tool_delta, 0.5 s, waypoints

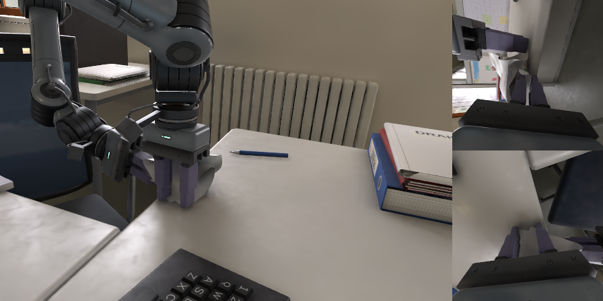R -63 277 497, 1 100 0, -89 2 45, 35. L -100 288 580, 88 28 -39, -26 96 12, 12. Base. Camera 291, 3 36 93, 100 -7 0

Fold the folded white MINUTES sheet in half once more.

R500500503500500500501 L499500500499498500499 B500500500
